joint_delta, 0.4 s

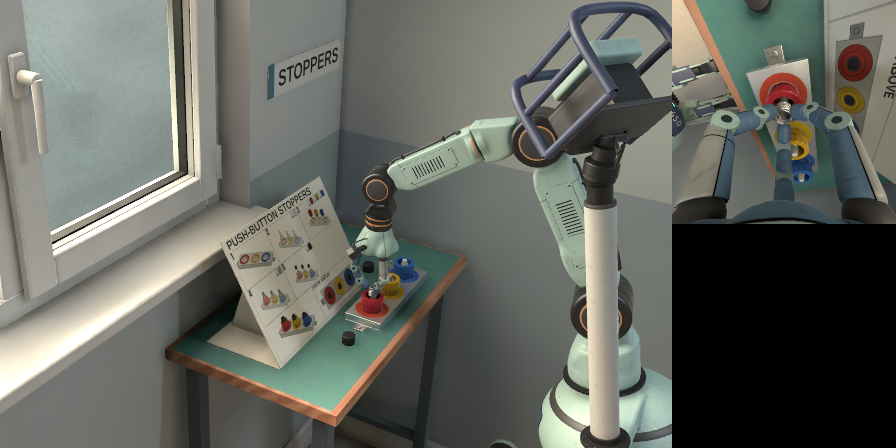R joints -10 11 101 -3 56 51, 453 74 87, 0 0 -100, 77 -64 0, 17, tips 0 -17 146, 14 8 146, -14 8 146. Torso joints 106. Base. Camera -207 1464 997, 43 -78 -44, -86 -50 5

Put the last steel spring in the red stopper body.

R500508508498483502486t500502499i498498499m502498499 B500500500
